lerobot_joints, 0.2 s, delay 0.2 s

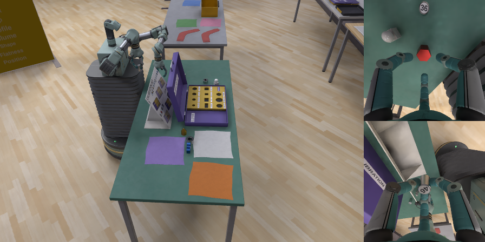R joints 152 59 -104 117 -99 139 58, 300 -301 340, 5 0 -100, -65 76 -3, 20, tips 0 -18 147, 16 10 147, -15 9 146. L joints 104 12 -97 112 -109 98 -55, 390 -15 86, 0 0 -100, -56 -83 0, 56, tips 0 36 147, 31 -18 147, -31 -18 147. Torso joints 253. Base. Camera 764 -2053 1354, -8 75 -66, 100 7 -4
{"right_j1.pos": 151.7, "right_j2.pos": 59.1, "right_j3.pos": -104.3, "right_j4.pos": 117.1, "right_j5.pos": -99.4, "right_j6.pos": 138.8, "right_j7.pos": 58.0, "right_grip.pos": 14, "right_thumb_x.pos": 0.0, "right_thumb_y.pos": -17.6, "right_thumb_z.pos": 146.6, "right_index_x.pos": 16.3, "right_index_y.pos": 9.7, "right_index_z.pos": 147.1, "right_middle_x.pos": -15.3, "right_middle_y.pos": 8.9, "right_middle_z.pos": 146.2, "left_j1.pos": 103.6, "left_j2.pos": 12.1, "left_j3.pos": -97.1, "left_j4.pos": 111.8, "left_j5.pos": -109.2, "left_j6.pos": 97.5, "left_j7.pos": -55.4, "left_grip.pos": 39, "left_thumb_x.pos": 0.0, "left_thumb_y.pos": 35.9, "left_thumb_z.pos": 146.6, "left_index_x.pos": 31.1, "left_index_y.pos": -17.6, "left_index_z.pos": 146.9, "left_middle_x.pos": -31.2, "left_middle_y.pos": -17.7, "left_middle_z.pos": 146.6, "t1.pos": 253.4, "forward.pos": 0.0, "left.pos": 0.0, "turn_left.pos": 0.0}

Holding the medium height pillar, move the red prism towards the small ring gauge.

{"right_j1.pos": 151.7, "right_j2.pos": 59.0, "right_j3.pos": -104.3, "right_j4.pos": 117.0, "right_j5.pos": -99.5, "right_j6.pos": 138.9, "right_j7.pos": 57.9, "right_grip.pos": 4, "right_thumb_x.pos": 1.0, "right_thumb_y.pos": -4.6, "right_thumb_z.pos": 140.6, "right_index_x.pos": -1.6, "right_index_y.pos": -2.1, "right_index_z.pos": 137.0, "right_middle_x.pos": -0.8, "right_middle_y.pos": 1.1, "right_middle_z.pos": 139.0, "left_j1.pos": 101.5, "left_j2.pos": 11.8, "left_j3.pos": -98.9, "left_j4.pos": 112.1, "left_j5.pos": -111.1, "left_j6.pos": 95.7, "left_j7.pos": -55.9, "left_grip.pos": 39, "left_thumb_x.pos": 0.0, "left_thumb_y.pos": 35.8, "left_thumb_z.pos": 146.6, "left_index_x.pos": 31.4, "left_index_y.pos": -17.7, "left_index_z.pos": 147.0, "left_middle_x.pos": -31.4, "left_middle_y.pos": -17.7, "left_middle_z.pos": 147.0, "t1.pos": 253.5, "forward.pos": 0.1, "left.pos": 0.0, "turn_left.pos": 0.0}
